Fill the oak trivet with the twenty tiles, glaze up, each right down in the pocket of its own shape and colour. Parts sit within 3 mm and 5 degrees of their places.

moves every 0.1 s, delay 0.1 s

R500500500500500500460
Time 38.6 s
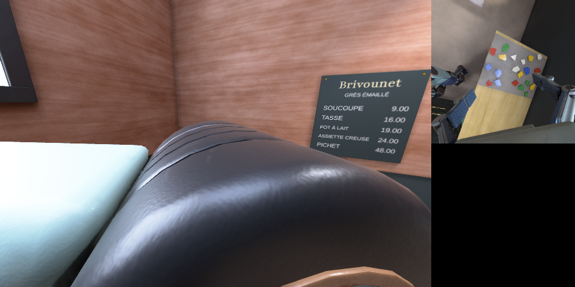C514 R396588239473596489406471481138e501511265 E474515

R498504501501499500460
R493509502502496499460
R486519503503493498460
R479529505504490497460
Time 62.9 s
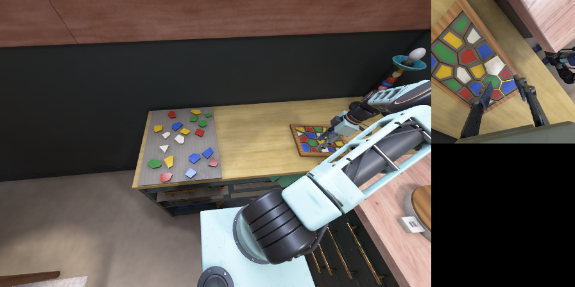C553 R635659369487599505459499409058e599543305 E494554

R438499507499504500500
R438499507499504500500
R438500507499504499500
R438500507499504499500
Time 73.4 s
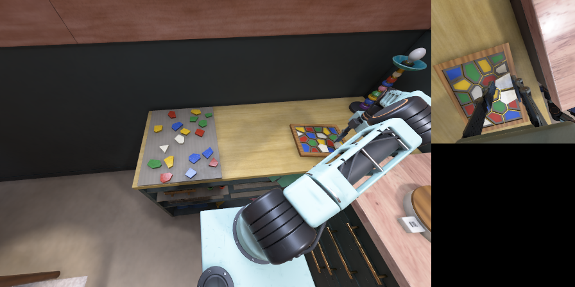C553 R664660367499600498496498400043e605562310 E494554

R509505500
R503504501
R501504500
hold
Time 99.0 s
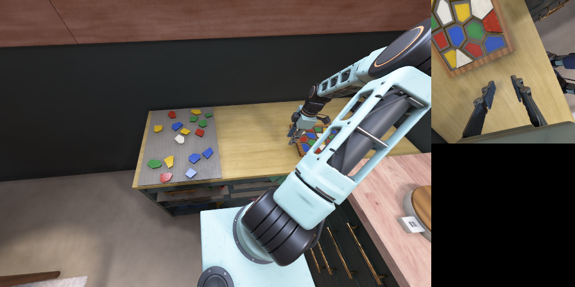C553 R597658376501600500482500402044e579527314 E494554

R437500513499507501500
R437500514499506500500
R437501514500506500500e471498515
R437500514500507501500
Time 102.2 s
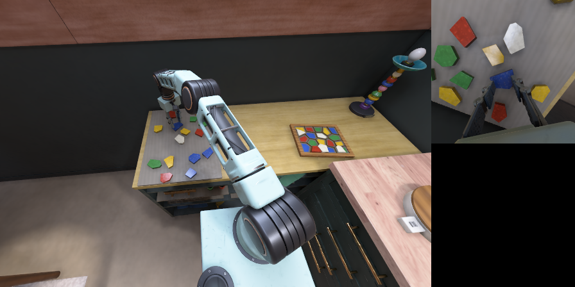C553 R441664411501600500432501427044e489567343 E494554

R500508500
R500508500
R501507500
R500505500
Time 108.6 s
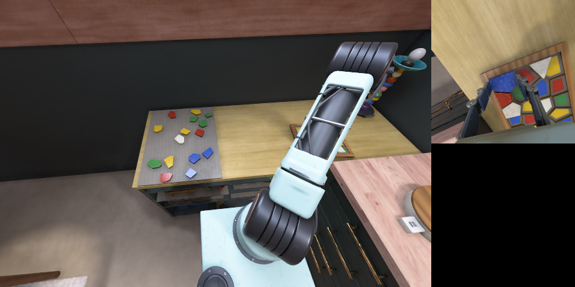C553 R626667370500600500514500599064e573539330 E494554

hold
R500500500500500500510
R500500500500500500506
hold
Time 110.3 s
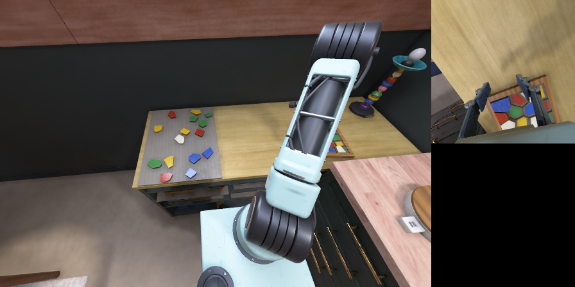C553 R602656383495600501515500599071e560532331 E494554

R448500528501501503500
R448500528500501503500
R447500529500500504500
R447500529501500504500
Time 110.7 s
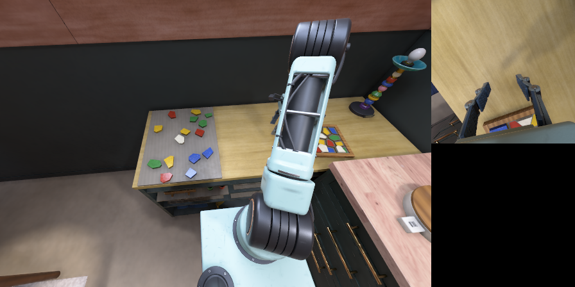C553 R579656396491600501515500599071e550532335 E494554

R449500527501501503500
R448500527501501503500
R452500526501500503500
R460500522501500503500
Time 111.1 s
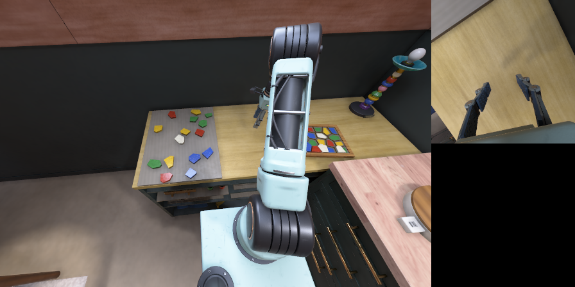C553 R556656408487599502516500599071e541535339 E494554

R470500516
R479500511
R488500507500500501500
R494500504
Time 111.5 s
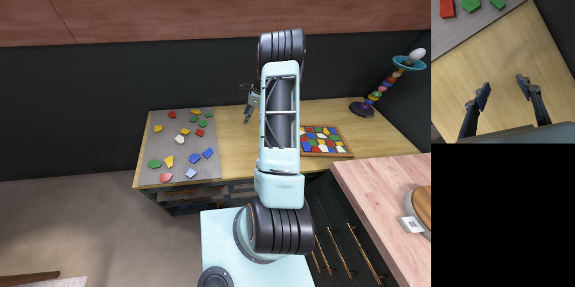C553 R544656414485599503516500599071e535538342 E494554

hold
R499500500
hold
hold
hold
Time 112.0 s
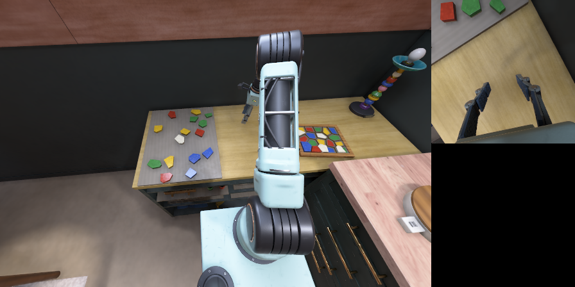C553 R543656415484599503516500599071e534539342 E494554

B500503500
B500507500
B500511500
B500516500
B500520500
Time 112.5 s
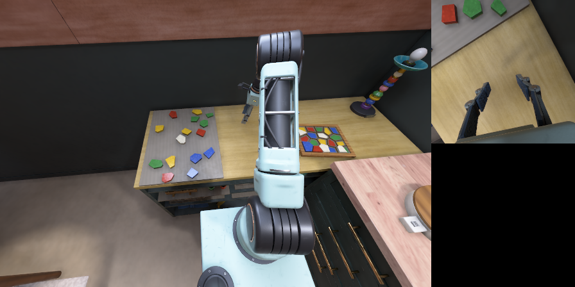C553 R543656415484599503516500599071e534539342 E494554

B500524500
B500527500
B500531500
B500533500
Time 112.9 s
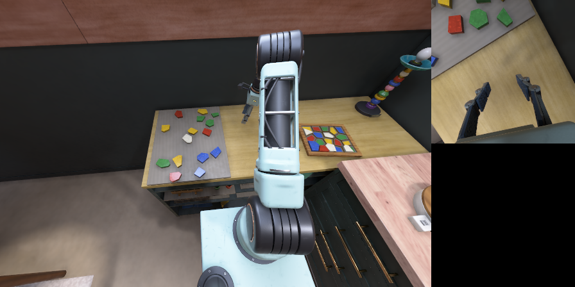C553 R543656415484599503516500599071e534539342 E494554

B500535500
B500536500
B500537500
B500538499
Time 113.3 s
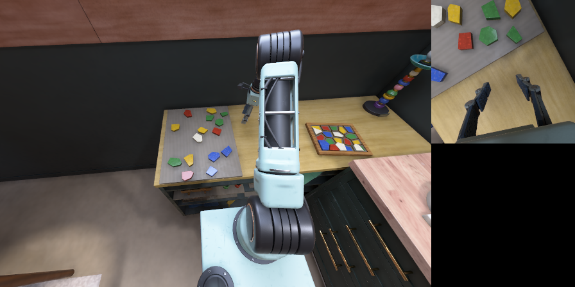C553 R543656415484599503516500599071e535539342 E494554

B500537499
B500535500
B500534500
B500532500
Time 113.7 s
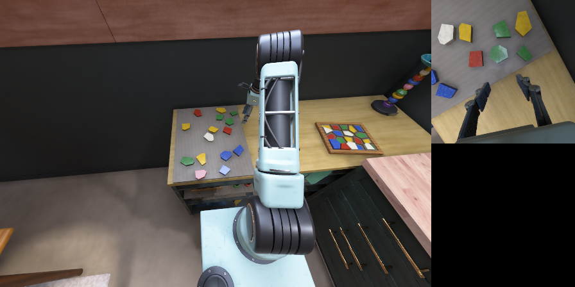C553 R543656415484599503516500599071e535539342 E494554

B500530500
B500528500
B500524500
B500520500
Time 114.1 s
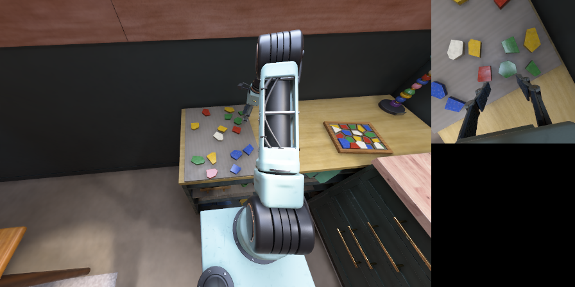C553 R543656415484599503516500599071e535539342 E494554

B500516500
B500511500
B500506500
hold
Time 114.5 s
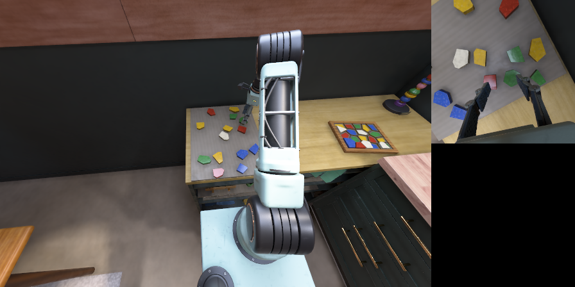C553 R543656415484599503516500599071e535539342 E494554

hold
hold
hold
R493500504
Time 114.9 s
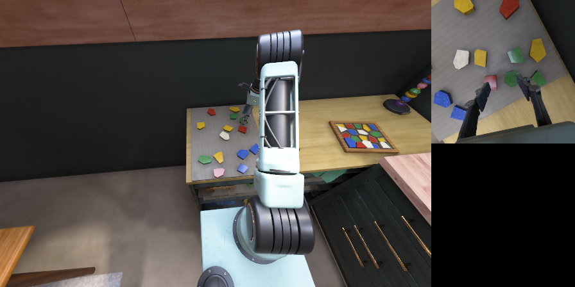C553 R543656415484599503516500599071e534539342 E494554

R485500508
R473501514
R463501519500501501500
R453502524
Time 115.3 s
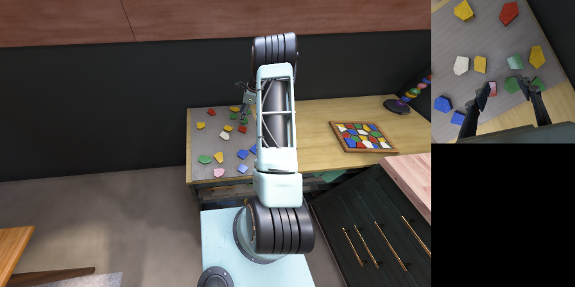C553 R537656419484599503516500599071e531541343 E494554

R448502527501501501500
R446502528501501501500
R447501527501500502500
R453502525
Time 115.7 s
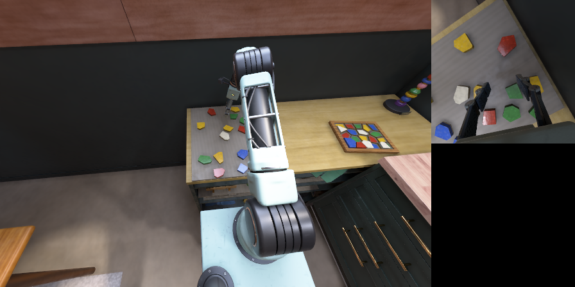C553 R515657430483598503518500598071e522551348 E494554

R459502522501501501500
R469503516501501501500
R479504512
R488505508
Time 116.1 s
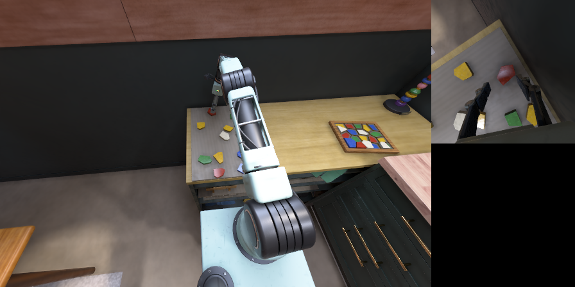C553 R497658439482598503518500598071e516566352 E494554

R493506504
R497505502500500501500
R499504501
hold
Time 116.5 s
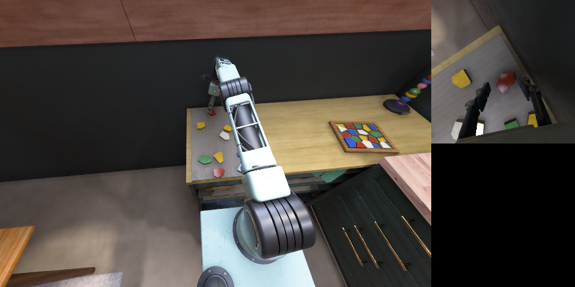C553 R493660441481598504518500598071e515573353 E494554

hold
hold
hold
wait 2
R502504501
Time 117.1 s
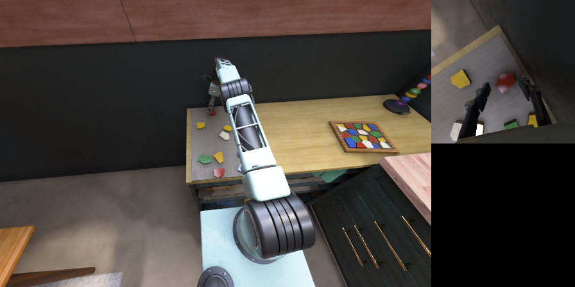C553 R493661441481598504518500598071e515574353 E494554

R503509501
R503514501
R501514501
R500513500
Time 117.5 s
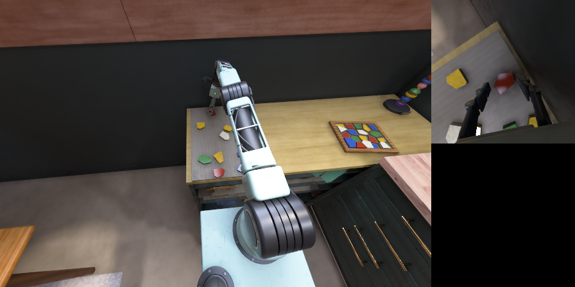C553 R494665442481598504518500598071e516577353 E494554

R500509500
R500505500
hold
hold
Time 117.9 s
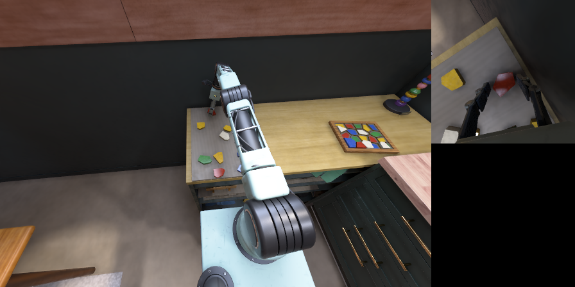C553 R494668441481598504518500598071e516580354 E494554

hold
R500500500500501500481
hold
hold
hold
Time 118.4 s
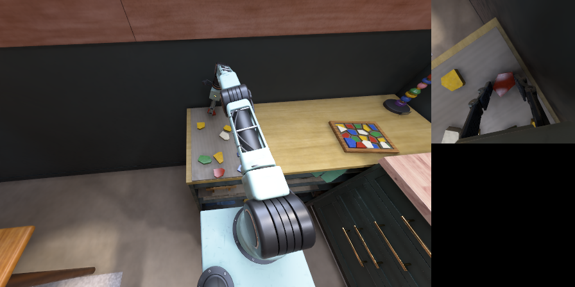C553 R494668441481598504519500598060e516579354 E494554

hold
hold
R500500500500500500490
hold
hold
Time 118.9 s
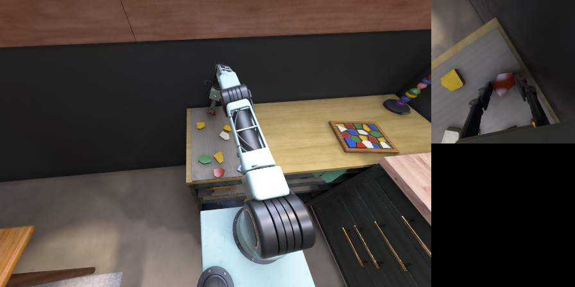C553 R494668441481598504519500598059e516580354 E494554

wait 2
R500491500
R501482500501499500500
R507477497501497500500
R516478493500494499500
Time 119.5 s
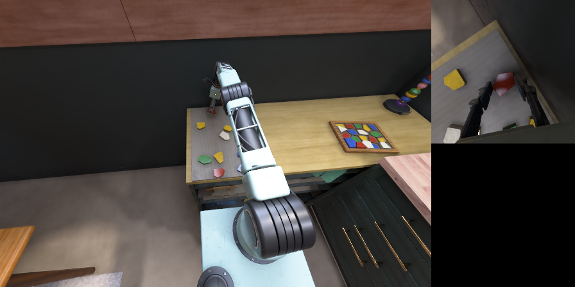C553 R494665442481598504519499598059e516576353 E494554

R529482488500490499500
R540488483500486498500
R550493479500482497500
R556496477500479497500
